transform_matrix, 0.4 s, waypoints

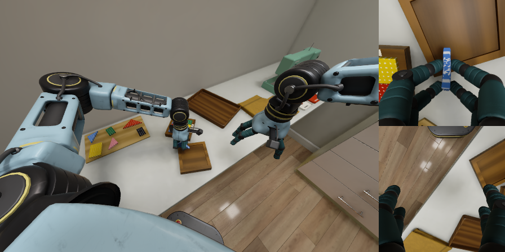R 409 -83 246, 0 0 -100, 0 100 0, 112, tips 19 -66 131, 19 66 131, -19 66 131, -19 -66 131. L 415 188 74, 0 0 -100, -98 -19 0, 6, tips 19 18 130, 19 -4 129, -19 -4 129, -19 17 130. Base. Camera 125 30 597, 60 25 -76, 38 -92 0
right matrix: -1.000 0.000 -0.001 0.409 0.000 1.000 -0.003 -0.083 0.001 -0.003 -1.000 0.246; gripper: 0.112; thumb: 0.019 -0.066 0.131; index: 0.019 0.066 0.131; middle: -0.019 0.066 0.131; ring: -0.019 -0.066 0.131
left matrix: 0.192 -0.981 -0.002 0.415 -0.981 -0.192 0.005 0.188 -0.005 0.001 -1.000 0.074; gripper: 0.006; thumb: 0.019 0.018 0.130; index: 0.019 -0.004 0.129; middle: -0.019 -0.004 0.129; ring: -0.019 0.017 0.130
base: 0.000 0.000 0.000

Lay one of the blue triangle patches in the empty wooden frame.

right matrix: -1.000 0.000 -0.001 0.409 0.000 1.000 -0.001 -0.084 0.001 -0.001 -1.000 0.245
left matrix: -0.206 -0.979 0.000 0.424 -0.978 0.206 -0.004 0.122 0.004 -0.001 -1.000 0.070; gripper: 0.000; thumb: 0.019 0.010 0.128; index: 0.019 0.006 0.124; middle: -0.019 0.007 0.123; ring: -0.019 0.003 0.125
